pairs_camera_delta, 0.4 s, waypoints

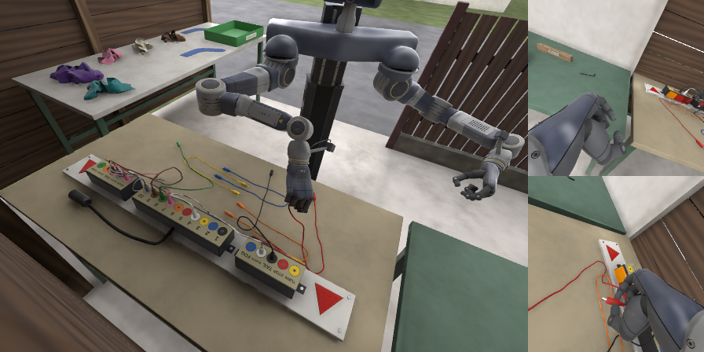R 99 95 756, -20 72 66, 20 69 -70, 2, tips 17 34 106, 18 57 108, 7 45 63, -10 43 56, -22 41 51. L 640 48 812, -85 37 37, 1 -70 72, 11, tips 17 -28 106, 17 -66 108, 7 -44 74, -10 -40 66, -21 -39 60. Base. Camera 1482, 6 -72 -70

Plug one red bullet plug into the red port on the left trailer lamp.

R: position x=-12 y=+23 z=-43 rotation rx=-6.5 ry=-24.8 rz=+7.2 grip=-2 thumb thumb_x=+1 thumb_y=+10 thumb_z=-5 index index_x=+2 index_y=-10 index_z=-6 middle middle_x=+0 middle_y=+0 middle_z=+0 ring ring_x=+0 ring_y=+0 ring_z=+0 little little_x=+0 little_y=+0 little_z=+0 | L: grip=+1 thumb thumb_x=+0 thumb_y=+0 thumb_z=+0 index index_x=+0 index_y=+0 index_z=+0 middle middle_x=+0 middle_y=+0 middle_z=+0 ring ring_x=+0 ring_y=+0 ring_z=+0 little little_x=+0 little_y=+0 little_z=+0 | base forward=+0 left=+0 turn_left=+0.0
